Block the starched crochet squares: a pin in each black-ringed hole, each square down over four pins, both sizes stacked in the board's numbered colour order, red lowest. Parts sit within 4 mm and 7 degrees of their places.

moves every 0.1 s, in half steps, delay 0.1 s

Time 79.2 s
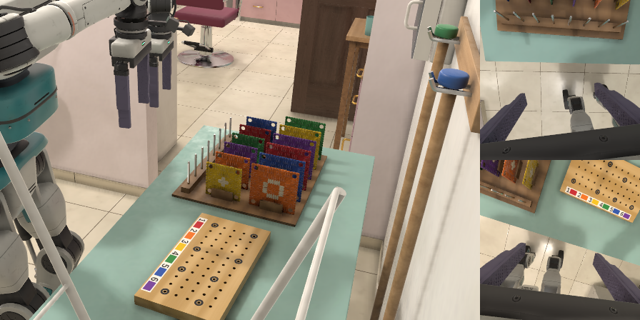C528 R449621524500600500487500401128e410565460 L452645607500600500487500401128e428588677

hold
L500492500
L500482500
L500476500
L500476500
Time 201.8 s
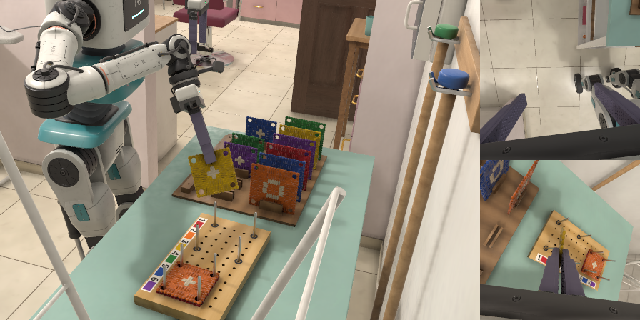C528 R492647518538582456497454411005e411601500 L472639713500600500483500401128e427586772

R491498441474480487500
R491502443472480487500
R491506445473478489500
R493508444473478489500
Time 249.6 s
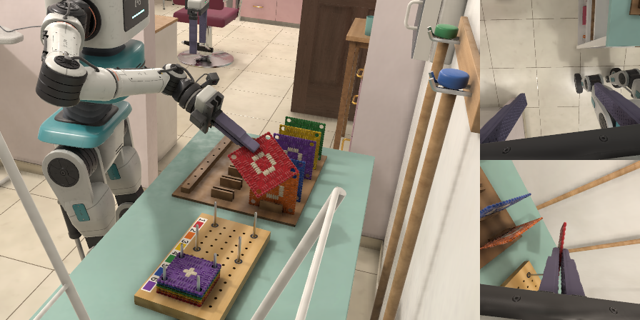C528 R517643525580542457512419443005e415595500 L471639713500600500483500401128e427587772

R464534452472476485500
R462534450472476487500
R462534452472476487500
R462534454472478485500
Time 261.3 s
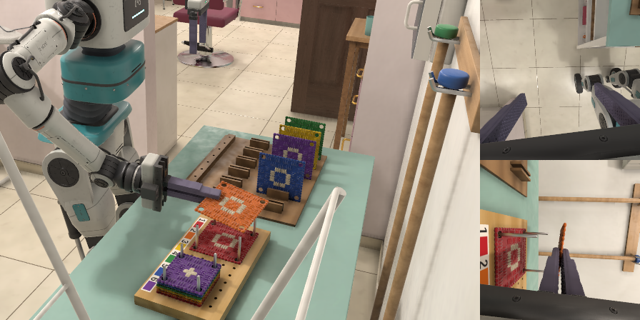C528 R498661502598507480505401489005e391594499 L471639713500600500483500401128e427587772

R487526493485488492500
R491518495489492495500
R496508496494496499500
hold
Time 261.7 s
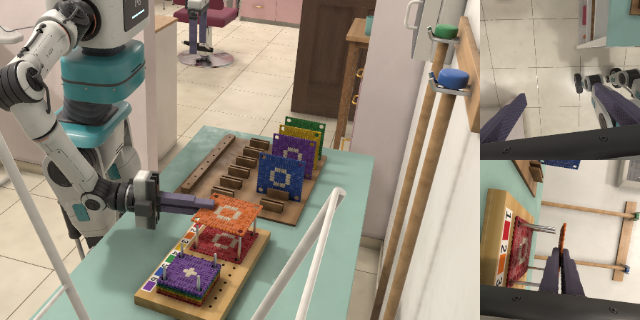C528 R495666500599500489500400500005e396598499 L471639713500600500483500401128e427587772

hold
R500512500
R500526500500498502500
R502534500503498506500
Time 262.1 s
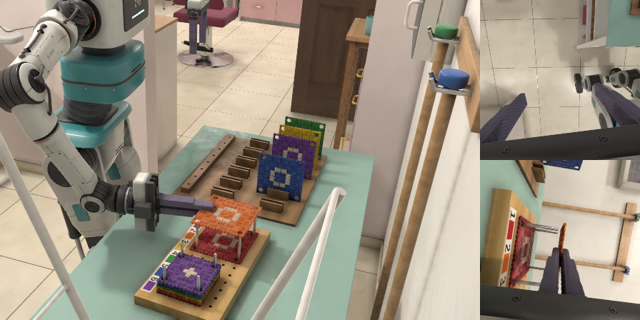C528 R495667500599500489500400500005e396599499 L471639713500600500483500401128e427587772

R502534500503500510500
R500532502506502513500
R500530500506502515500
R500528498506500513500
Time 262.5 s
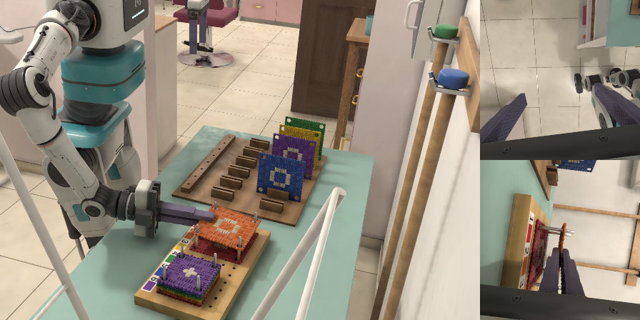C528 R495675500599510489509401496005e398600499 L471639713500600500483500401128e427587772

R500524498503498510510
R500514500503500506509
hold
hold
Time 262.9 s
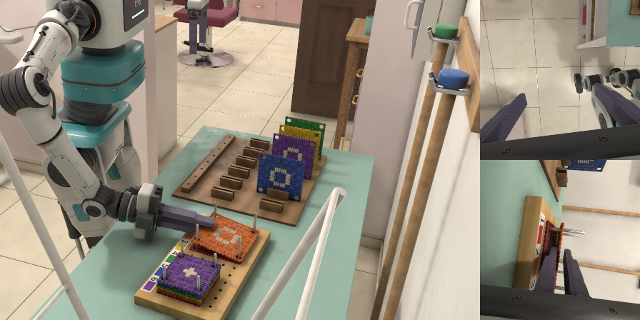C528 R495679500598515489514401494014e398600499 L472639713500600500483500401128e427587772

hold
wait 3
R481498508
R460496517
R448494522500500502500
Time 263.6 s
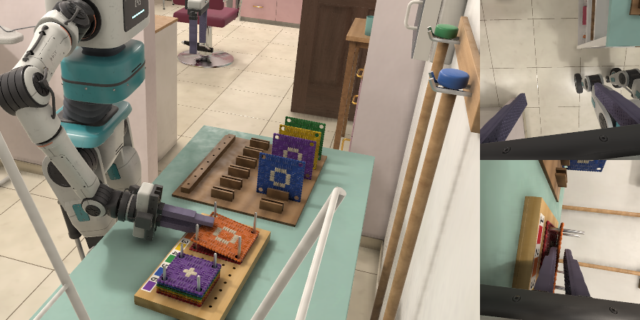C528 R492678501598515489514401494014e396599499 L472639713500600500483500401128e427587772

R453488526502502502500
R472476534511508505500
R495462539517516506510
R511454545521520508500
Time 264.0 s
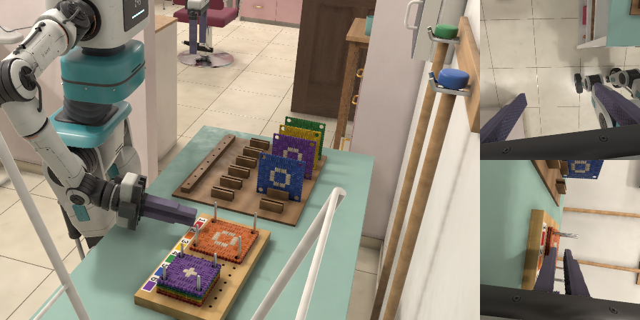C528 R484676507598518487516402490014e391596499 L471639713500600500483500401128e427587772

R522452550525522511500
R530456553527522511500
R538460552527524511500
R546466551525524511500
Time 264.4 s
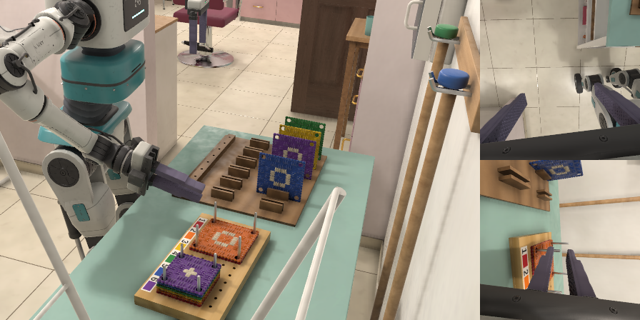C528 R490664518592530474520408467024e389592499 L471639713500600500483500401128e427587772

R552472552525524511500
R554476552528524513500e585524500
R554476552528524513500e599518506
R554476552526524513500e606514514
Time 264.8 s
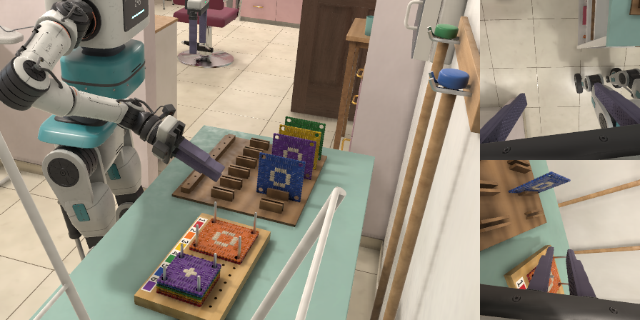C528 R500659528584542466520417448024e401597499 L471639713500600500483500401128e427587772

R553480556526524513500e609508519
R551480556528524513500
R549478559528524513500
R547480561526524513500
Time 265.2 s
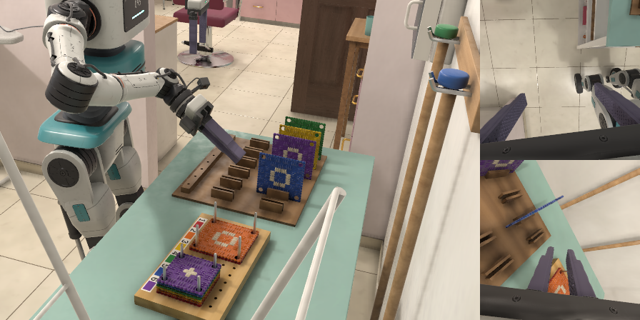C528 R511653540573556462517431430024e424599503 L472639713500600500483500401128e427587772

R547484561525524511500
R548486563527524511500
R548490563528522513500e575494556
R548496565526522513500e569492556
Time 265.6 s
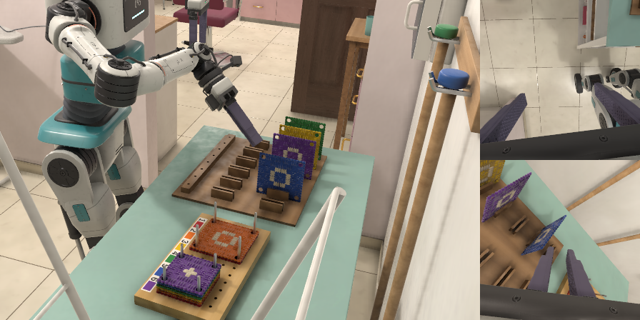C528 R523649555559572463507450414024e448598517 L472639713500600500483500401128e427587772

R550500567525522511500
R550504567527524511500
R550508567527524511500
R552510566525522511500
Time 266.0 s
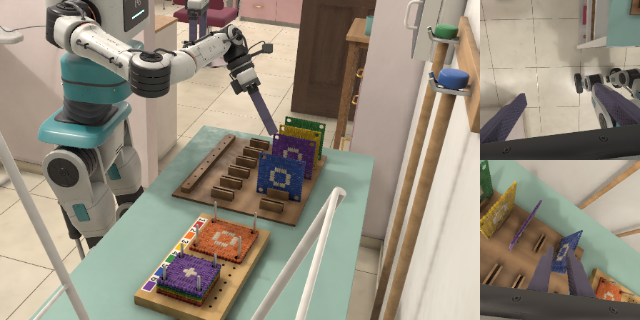C528 R534649570545584469494468405024e462599531 L471639713500600500483500401128e427587772

R552512568525522511500
R552510568527524509500
R552510566527524509500
R547508561525520509500
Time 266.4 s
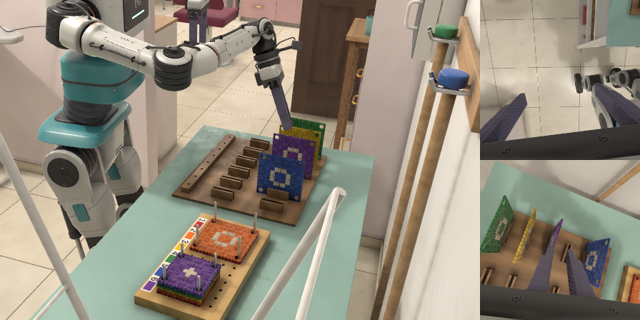C528 R544652583534591478481484403024e469600544 L472639713500600500483500401128e427587772

R543508555521518508500
R535506542515514506500
R523504527510510503500
R512502513506504499500
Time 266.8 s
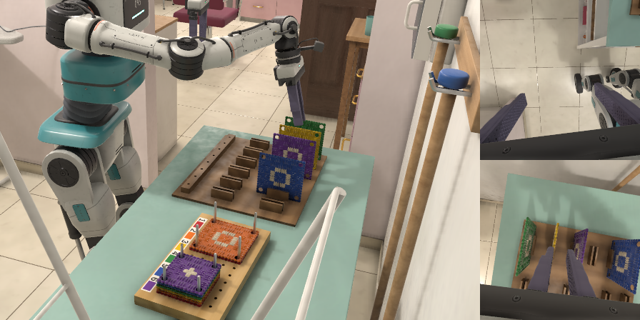C528 R553653595525596489469497405024e475599561 L472639713500600500483500401128e427587772

hold
hold
hold
R502514498
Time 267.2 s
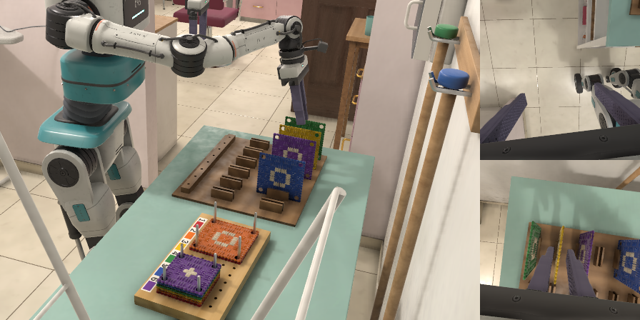C528 R554654597524597491467500406024e475598563 L471639713500600500483500401128e427587772

R502528498500502500500e500506500
R502540498
R502542500
R500538500
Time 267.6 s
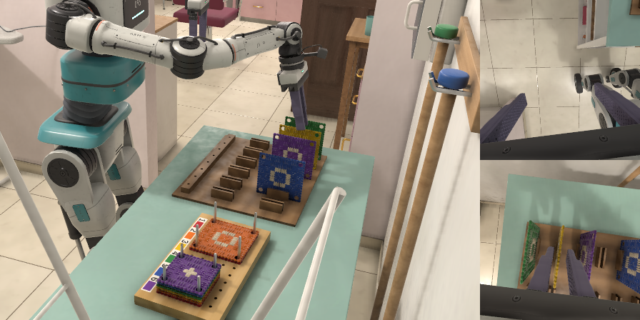C528 R555660597524597491466500406024e475601563 L471639713500600500483500401128e427587772

R500528500
R500514500
hold
hold
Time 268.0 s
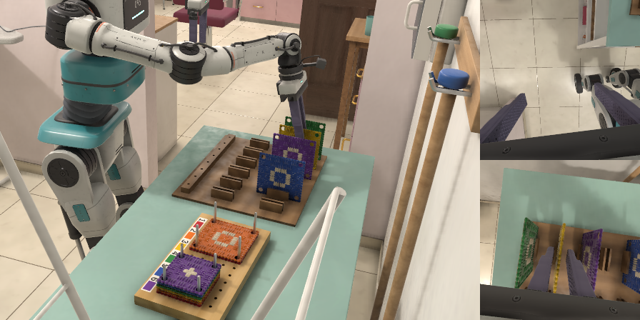C528 R555665597524597491466500406024e474603563 L472639713500600500483500401128e427587772

R500500500500500500476
hold
hold
hold
hold
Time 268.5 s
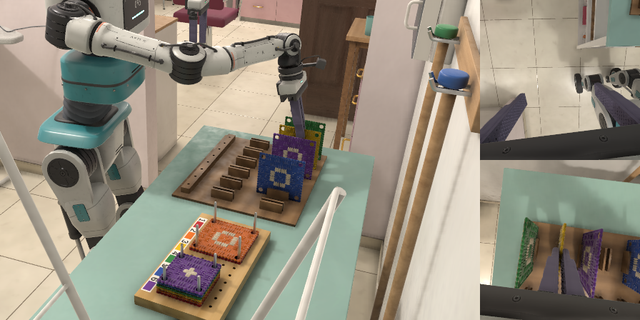C528 R555665597524597491466500406005e474603563 L471639713500600500483500401128e427587772

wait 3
R500478500
R500454500
R500432500498498500500
R500418498496496500500
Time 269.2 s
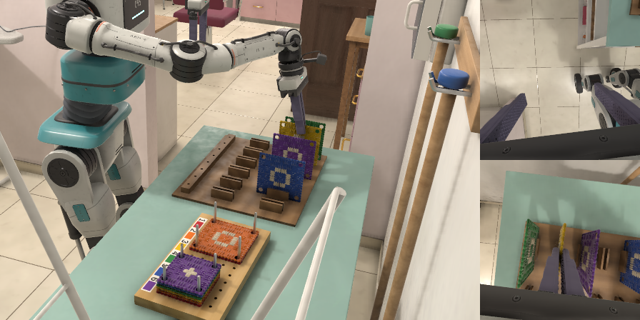C528 R555660597525597491466500406005e475601563 L472639713500600500483500401128e427587772

R498404496490492499500
R495398491481486496500e504442502
R492402483475480495500e499444494
R489414471473478493500e500454486
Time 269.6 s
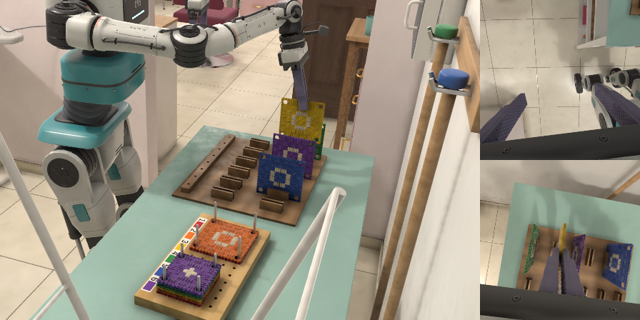C528 R554640596527595485472493404005e476591563 L472639713500600500483500401128e427587772

R483436460473480493500e492472467
R476456450473480491500e488482449
R471476441473480489500e480494430
R464492432473480489500
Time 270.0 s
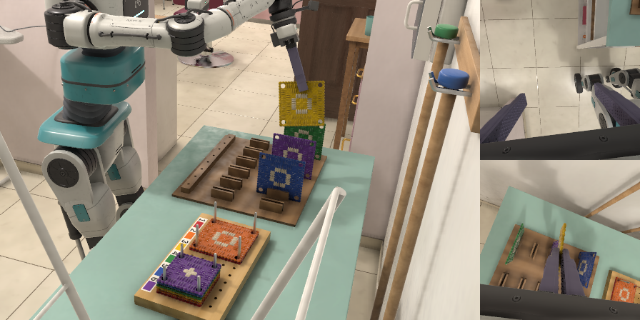C528 R550626588536589471487474404005e474584556 L471639713500600500483500401128e427587772

R457510423475480489500
R454520419474478487500
R454526419474478487500
R455530423474480487500
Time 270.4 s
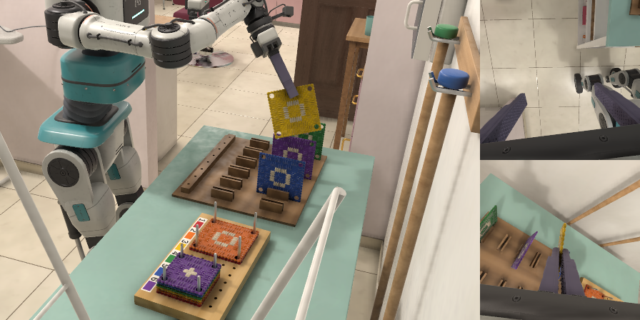C528 R542626571550577461498456410005e466586536 L472639713500600500483500401128e427587772

R455530427473480489500e439510425
R457528429473480489500
R460526430474480487500
R460526432474478487500
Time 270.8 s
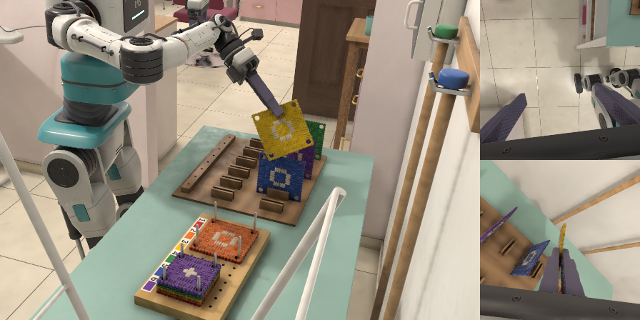C528 R532633555564563456506439421005e452590519 L471639713500600500483500401128e427587772

R460526436473478489500
R460526438473480489500
R460528438474480487500
R460530436474478487500e397508460
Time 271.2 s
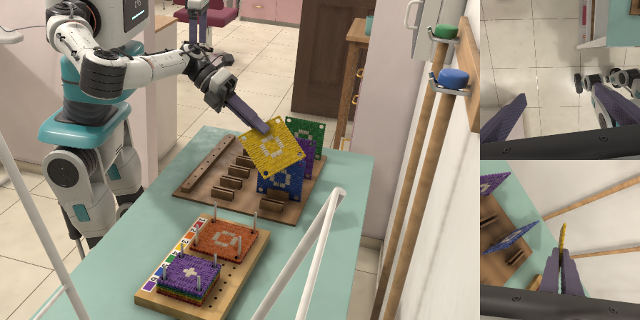C528 R523638541576548456512424437005e434594507 L472639713500600500483500401128e427587772

R458532436472478487500e396504468
R458532438472478487500e399502478
R458534436474478485500
R460534436474478485500
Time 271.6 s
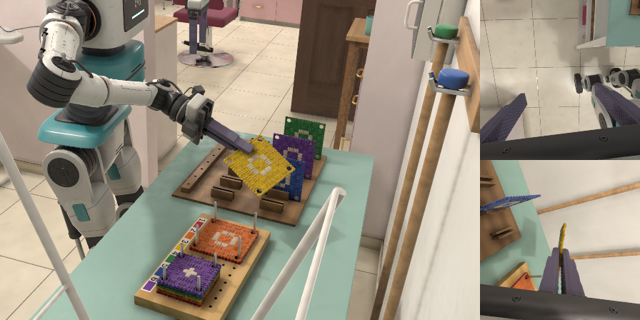C528 R514645527587532462513411455005e411595499 L471639713500600500483500401128e427587772

R458534438472478487500
R458536438472480487500
R459536440474478487500
R459538444474478487500
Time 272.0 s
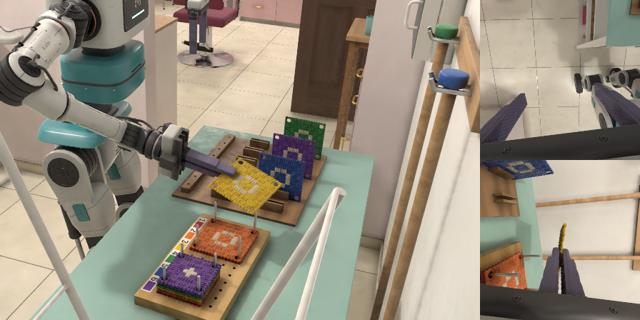C528 R505653513594516471509403476005e395594499 L471639713500600500483500401128e427587772

R464540452475480489500
R471538463477482489500
R479532476483486492500
R484524486489490495500
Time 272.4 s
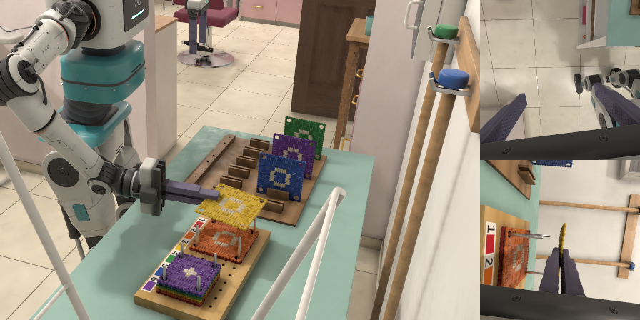C528 R497662502599503485502400495005e394596499 L471639713500600500483500401128e427587772

hold
R500502498498500498500
hold
hold
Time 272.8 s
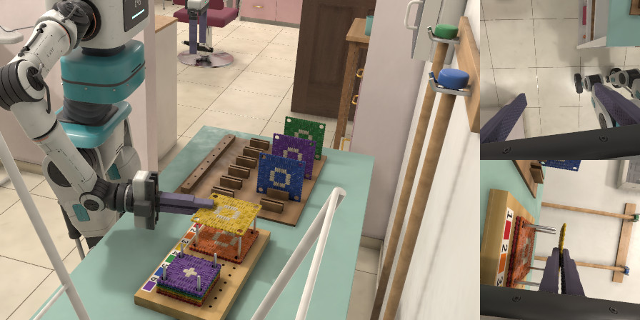C528 R495665501599500489500400500005e396598499 L471639713500600500483500401128e427587772

R500514500
R502526500500500502500
R502532498503500506500
R502532498505500509500
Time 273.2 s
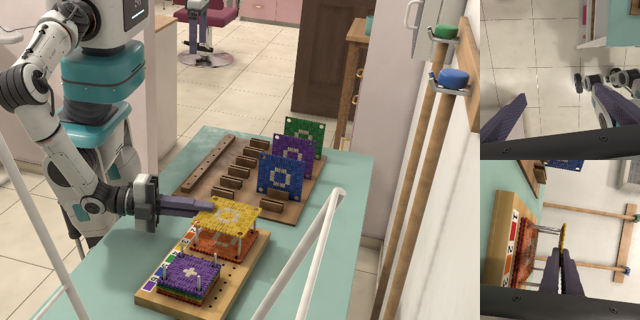C528 R495668501599500489500400500005e398599499 L471639713500600500483500401128e427587772

R500530500506500513500
R500526500506500515500
R500522500504500514500
R500518500503500512510
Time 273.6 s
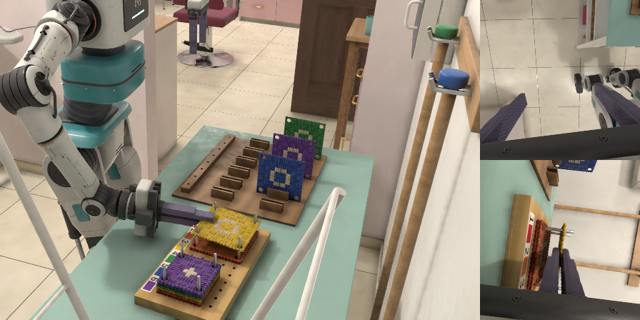C528 R495675500599511489511401496005e398599499 L472639713500600500483500401128e427587772

R500510500503500506509
hold
hold
hold
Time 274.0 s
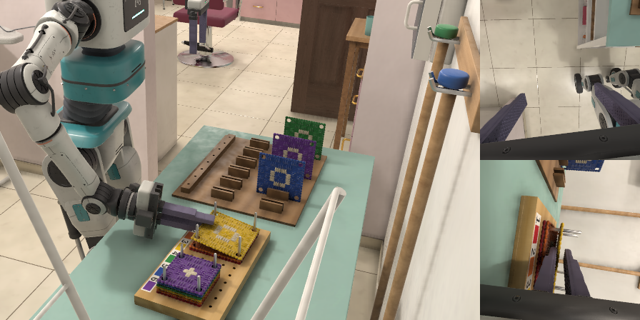C528 R495677500598515490514401494014e398599499 L471639713500600500483500401128e427587772

hold
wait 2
R481498508
R458496517
R448494522502502502500
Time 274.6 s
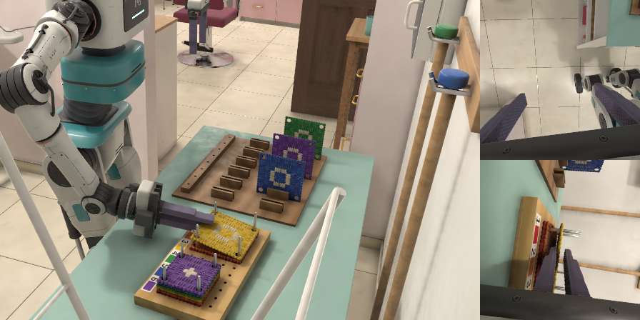C528 R492677502598515490514401495014e396598499 L472639713500600500483500401128e427587772

R453488528504504502500
R476470537510510503500
R501454546519516506510
R521444558525520507500
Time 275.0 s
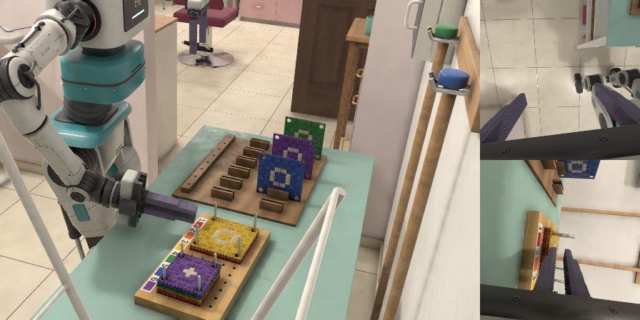C528 R485674507598517486515402490014e391595499 L471639713500600500483500401128e427587772

R534442562527522507500
R544448565529522507500
R552456564529522509500
R560464565529522509500
